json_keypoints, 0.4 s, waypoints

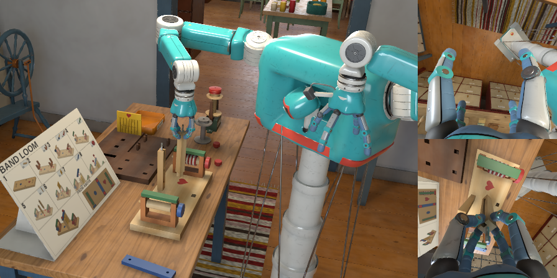R 356 -272 227, 1 -1 -100, -7 100 -1, 12, tips 0 -12 122, 16 0 123, 0 13 122, -16 0 122. L 349 270 434, 0 0 -100, 0 -100 0, 126, tips 0 73 123, 73 0 123, 0 -73 123, -73 0 123. Base. Camera 1258 755 915, -63 -63 -46, -73 68 6
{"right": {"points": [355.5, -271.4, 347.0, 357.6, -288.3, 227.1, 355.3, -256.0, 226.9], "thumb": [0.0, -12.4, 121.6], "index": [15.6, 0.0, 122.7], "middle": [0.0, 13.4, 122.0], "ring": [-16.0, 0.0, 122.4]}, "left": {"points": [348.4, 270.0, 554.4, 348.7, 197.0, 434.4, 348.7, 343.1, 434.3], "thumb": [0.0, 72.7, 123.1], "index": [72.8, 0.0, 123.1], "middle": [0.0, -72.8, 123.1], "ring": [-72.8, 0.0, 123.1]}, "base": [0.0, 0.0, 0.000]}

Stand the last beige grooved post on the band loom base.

{"right": {"points": [354.4, -210.9, 335.1, 359.9, -220.0, 215.2, 350.2, -202.5, 215.1], "thumb": [0.0, -0.7, 114.4], "index": [-7.3, 0.0, 108.8], "middle": [0.0, -7.6, 109.0], "ring": [6.0, 0.0, 109.4]}, "left": {"points": [349.0, 270.3, 554.0, 349.1, 197.2, 434.0, 349.1, 343.3, 434.0]}}
